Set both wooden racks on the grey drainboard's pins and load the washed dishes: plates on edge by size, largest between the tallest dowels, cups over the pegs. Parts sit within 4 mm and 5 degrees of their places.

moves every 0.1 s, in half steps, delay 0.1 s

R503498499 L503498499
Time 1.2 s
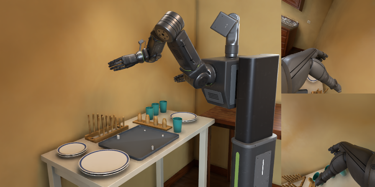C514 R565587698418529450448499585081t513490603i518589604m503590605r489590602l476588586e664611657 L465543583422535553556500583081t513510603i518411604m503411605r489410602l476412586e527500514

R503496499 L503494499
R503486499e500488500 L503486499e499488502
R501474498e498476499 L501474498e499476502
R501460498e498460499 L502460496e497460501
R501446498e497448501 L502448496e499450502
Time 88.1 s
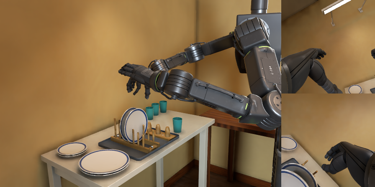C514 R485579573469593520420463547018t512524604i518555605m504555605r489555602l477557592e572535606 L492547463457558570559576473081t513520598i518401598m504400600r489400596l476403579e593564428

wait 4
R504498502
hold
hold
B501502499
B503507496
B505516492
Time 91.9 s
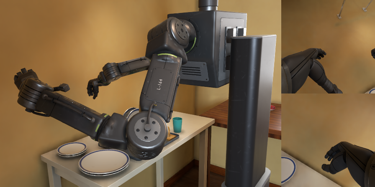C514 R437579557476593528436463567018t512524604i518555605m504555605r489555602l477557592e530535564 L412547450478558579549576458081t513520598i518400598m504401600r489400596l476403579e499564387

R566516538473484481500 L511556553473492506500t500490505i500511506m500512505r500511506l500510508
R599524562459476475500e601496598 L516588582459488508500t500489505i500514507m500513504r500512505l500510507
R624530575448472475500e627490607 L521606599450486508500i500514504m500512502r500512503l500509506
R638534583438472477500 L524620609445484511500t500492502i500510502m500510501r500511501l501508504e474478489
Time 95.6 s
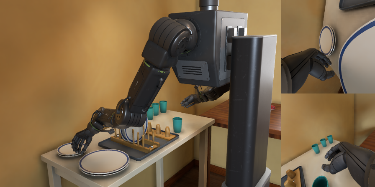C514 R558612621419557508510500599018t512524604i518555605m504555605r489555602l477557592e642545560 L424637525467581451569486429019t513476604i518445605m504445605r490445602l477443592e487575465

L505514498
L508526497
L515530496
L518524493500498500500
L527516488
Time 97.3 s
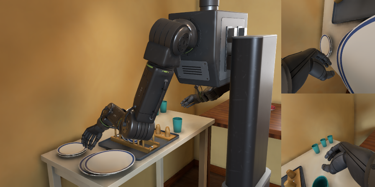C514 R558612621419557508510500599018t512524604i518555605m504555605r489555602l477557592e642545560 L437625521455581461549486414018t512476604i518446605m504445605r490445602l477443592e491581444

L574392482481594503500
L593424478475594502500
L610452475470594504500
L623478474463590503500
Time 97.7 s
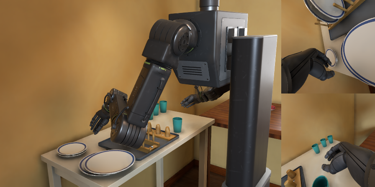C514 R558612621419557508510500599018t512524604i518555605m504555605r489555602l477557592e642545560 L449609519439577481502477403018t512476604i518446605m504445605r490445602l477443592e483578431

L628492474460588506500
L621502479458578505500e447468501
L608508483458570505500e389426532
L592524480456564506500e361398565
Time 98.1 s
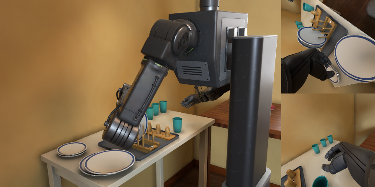C514 R558612621419557508510500599018t512524604i518555605m504555605r489555602l477557592e642545560 L469607516430571497460457419018t512476604i518446605m504445605r490445602l477443592e475573429

L579554476447564507500e379400590
L565586472439564510500e426428607
L556610477432562509500e467454623
L549620483432560509500e495470634
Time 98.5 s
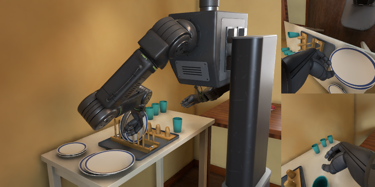C514 R558612621419558508510500599018t512524604i518555605m504555605r489555602l477557592e642545560 L482616514427568503439436453019t512476604i518446605m504445605r490445602l477443592e460560444

L542618488437552509500e515480638
L532598492447542507500e526486619
L518560495e522492578
L506528496484512502500
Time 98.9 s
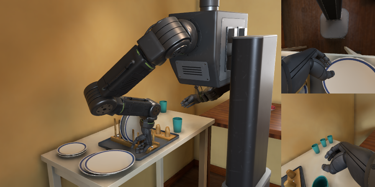C514 R558612621419557508510500599018t512524604i518555605m504555605r489555602l477557592e642545560 L489634512423564502436424496019t512476604i518446605m504445605r490445602l477443592e463558464

hold
hold
hold
hold
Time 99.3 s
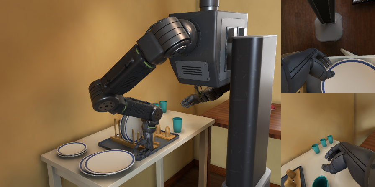C514 R558612621419557508510500599018t512524604i518555605m504555605r489555602l477557592e642545560 L490636512423564501436423501019t512476604i518446605m504445605r490445602l477443592e464558465

hold
L500500500
L500500500
hold
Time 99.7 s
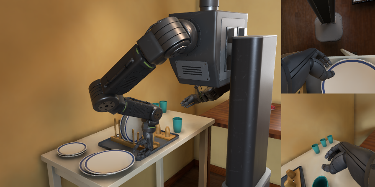C514 R558612621419557508510500599018t512524604i518555605m504555605r489555602l477557592e642545560 L490636512423564501436423501019t512476604i518446605m504445605r490445602l477443592e464558465

hold
L497518501e503498512
L492534503e506496520
L483540503e505496518
L475534502
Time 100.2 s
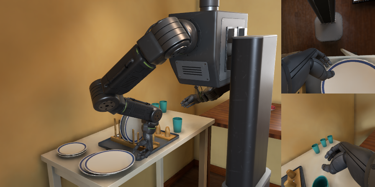C514 R558612621419557508510500599018t512524604i518555605m504555605r489555602l477557592e642545560 L489639513423564501436423501019t512476604i518446605m504445605r490445602l477443592e465557467

L467524501501500498500
L464516497
L473510497
L484504497
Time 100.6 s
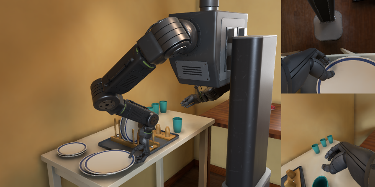C514 R558612621419557508510500599018t512524604i518555605m504555605r489555602l477557592e642545560 L484644513424565501435424501019t512476604i518446605m504445605r490445602l477443592e464557467

hold
hold
hold
hold
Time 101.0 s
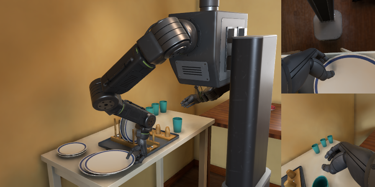C514 R558612621419557508510500599018t512524604i518555605m504555605r489555602l477557592e642545560 L483644513424565501435424501019t512476604i518446605m504445605r490445602l477443592e464557466

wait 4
Lt500495500i500504500m500504500r500505500l500505500
hold
Lt500495500i500504500m500505500r500506500l500506500
L500498496t500495500i500504500m500505500r500506500l500501500
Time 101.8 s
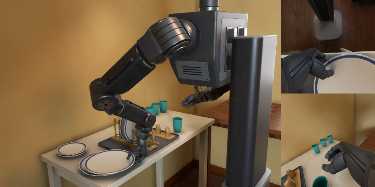C514 R558612621419557508510500599018t512524604i518555605m504555605r489555602l477557592e642545560 L483644513424565501435424501010t513472604i518449605m504449605r490450602l477447592e464557466

Lt500496500i500504500m500505500r500506500
Lt500496500i500505500m500505500r500501499
Lt500495500i500505500m500505500r500500499
Lt500499500i500501500m500500499r500502499l500501500
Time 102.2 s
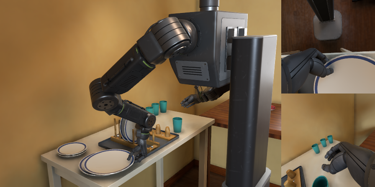C514 R558612621419557508510500599018t512524604i518555605m504555605r489555602l477557592e642545560 L483644513424565501435424501003t513468605i518453606m504453606r489452602l477447592e464557466

Lt502483493i499508496m500503498r500503499l500502500
Lt504469482i499517491m500507495r501505498l500503499
Lt506461473i499522488m500512494r501506497l500503499
Lt506464475r501507497l501503499
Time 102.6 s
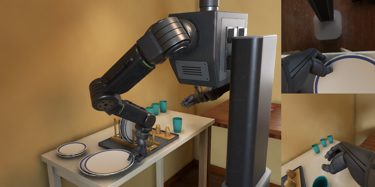C514 R558612621419557508510500599018t512524604i518555605m504555605r489555602l477557592e642545560 L482644513424564501436424501000t512465603i515454605m503454605r489453602l476449592e464557466

L501496498m502512494
L501490498i500522488
L498474499501500498500
L492448499502500496500e473468497
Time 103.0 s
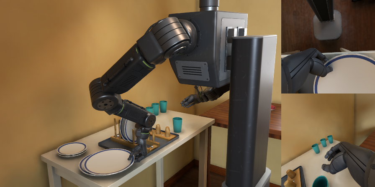C514 R558612621419557508510500599018t512524604i518555605m504555605r489555602l477557592e642545560 L482643513424564501436424502000t513464603i518454605m507454605r489453602l477450591e463556466

L486420498501500494500e455438502
L477396498500500489500e443408505
L466380498498498484500m497513493l499501500e435390497
L455372498498498479500e435388478
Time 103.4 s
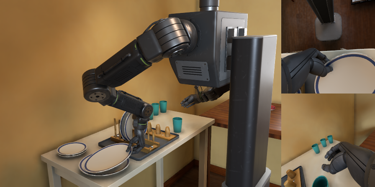C514 R558612621419557508510500599018t512524604i518555605m504555605r489555602l477557592e642545560 L480629513427568502432427502000t514464603i518454605m506454605r489454602l477451591e455544466

L448370499499498473500e441396456
L442370498499498467500m503510494r501503499l500501500
L437370498499498458500m503509495r500501500
L435368499499498453500
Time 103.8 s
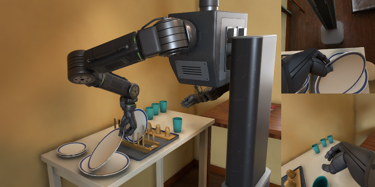C514 R558612621419557508510500599018t512524604i518555605m504555605r489555602l477557592e642545560 L471609513440580501420440502000t514465604i518454605m503455604r490457601l477452591e446529458

L439366504501496452500e473426438
L450362508502488455500e481430450
L463356519503474458500e488438468
L477344531506456463500e492444474
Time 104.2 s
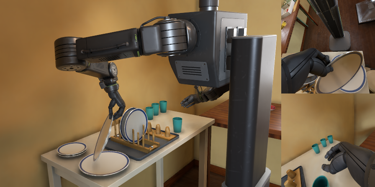C514 R558612621419557508510500599018t512524604i518555605m504555605r489555602l477557592e642545560 L463588514462593499407462497000t514465604i518454605m502456604r489457601l477452591e442518448

L489336543508438468500e495444487
L497332551508424473500e498444490
L502330554510418474500t503464475l500501500e500442491
L502332554513414475500e501440487
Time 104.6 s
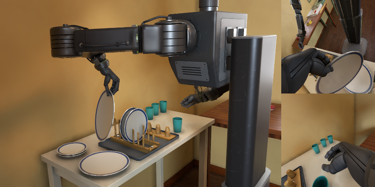C514 R558612621419557508510500599018t512524604i518555605m504555605r489555602l477557592e642545560 L462562522481598492410479461000t514465604i518454605m502456604r489457601l477453591e442509445

L504340559517412477500e503440488
L506354566520412480500e504444495
L510382586522410481500e507450514
L514418607524410485500e510456537
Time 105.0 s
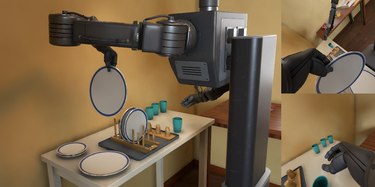C514 R558612621419557508510500599018t512524604i518555605m504555605r489555602l477557592e642545560 L464539533496600496438494422000t514465604i518454605m502456604r489457601l477453591e442499444

L517452630527408488500t502464475m502510494r500500501l500501500e514458557
L518478646530408492500e520458577
L520496651531408494500e529458596
L523508650533408499500m498510495r501503499e541460615
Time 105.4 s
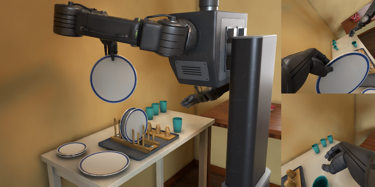C514 R558612621419558508510500599018t512524604i518555605m504555605r489555602l477557592e642545560 L466533555501600509484509402000t514465604i518454605m507455604r489456602l477454591e445493455

L524528638533408504500
L521556619533410508500
L519584594533416510500
L516602568529424513500
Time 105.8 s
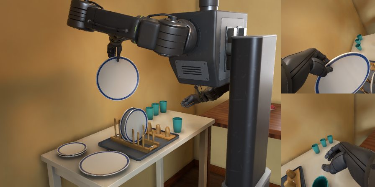C514 R558612621419557508510500599018t512524604i518555605m504555605r489555602l477557592e642545560 L469541577492597523532524408000t513465603i518454605m502456604r490457602l477454591e452492475

L513602545526438511500
L510588526517454510500e539572570
L508570512512472508500e528554545
L505554502t503465476i498522488m502511494l500501500e518540528
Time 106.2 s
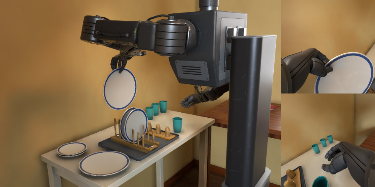C514 R558612621419558508510500599018t512524604i518555605m504555605r489555602l477557592e642544560 L470556584480594529556535425000t513465603i518454605m502456604r490457602l477454591e458504487

L503540497503494503500e513526519
hold
hold
hold
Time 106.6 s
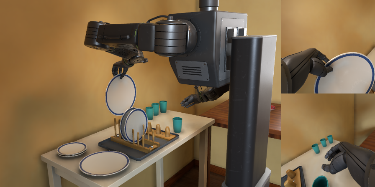C514 R558612621419557508510500599018t512524604i518555605m504555605r489555602l477557592e642544560 L471561584478593529557537427000t513465603i518454605m501456604r490457602l477455591e459507488

hold
hold
hold
hold
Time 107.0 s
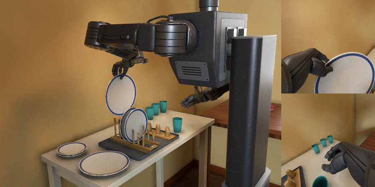C514 R558612621419557508510500599018t512524604i518555605m504555605r489555602l477557592e642544560 L471561584478593529557537427000t513465603i518454605m501456604r490457602l477455591e459507488

L501494494t502465476i498523487m503511493l500501500
hold
hold
Lm500510494
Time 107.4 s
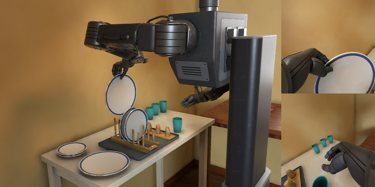C514 R558612621419557508510500599018t512524604i518555605m504555605r489555602l477557592e642544560 L471561584478593529557537427000t513465603i518454605m505456604r490457602l477456591e459507488

hold
hold
L508498492
L512498488500498500500m503511493r500502500
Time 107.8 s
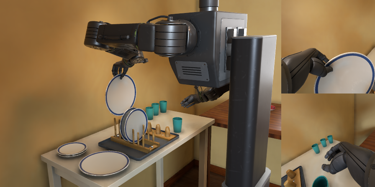C514 R558612621419557508510500599018t512524604i518555605m504555605r489555602l477557592e642544560 L471561584478593529557537427000t513465603i517454605m501456604r490457602l477456591e459507488

L518500484
L521500483500496500500
L521502483
L518502484
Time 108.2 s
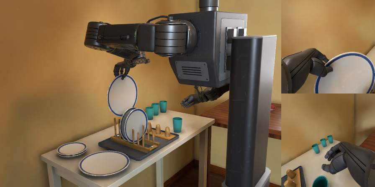C514 R558612621419557508510500599018t512524604i518555605m504555605r489555602l477557592e642544560 L474562582477593529558537427000t513465603i517454605m501456604r490457603l477456591e459508489

L515508485500498500500t502465476m503512493r500503499
L512516488
L511528490500498500500
L508538492t501465476m500509495
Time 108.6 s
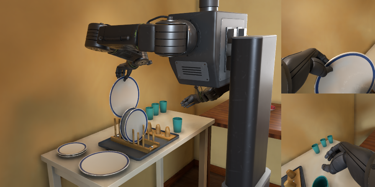C514 R558612621419557508510500599018t512524604i518555605m504555605r489555602l477557592e642544560 L476565580477593528559537428000t513465603i518454605m505456604r489457603l477456591e460510489

L506548492e508530508
L506554492e509534509
L507562490e511538509
L507564490e513542510
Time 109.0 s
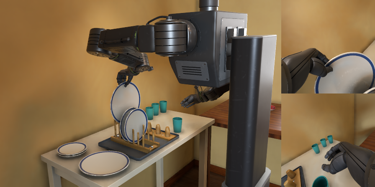C514 R558612621419557508510500599018t512524604i518555605m504555605r489555602l477557592e642544560 L476574580477593528559536428000t513465603i518454605m504455604r489457603l477456591e461515490

L507568490e512540508
L506566492e514542508
L503564493e516542509
L502558495e515538507
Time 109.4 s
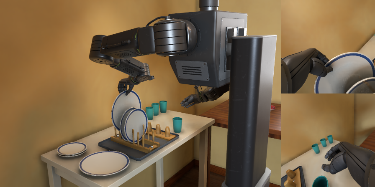C514 R558612621419557508510500599018t512524604i518555605m504555605r489555602l477557592e642544560 L477585579477593528559536428000t513465603i518454605m504455604r489457603l477456591e463522491

L502550496e515534507
L502540496502500501500e512530503
L502526496e508520501
Le505510502
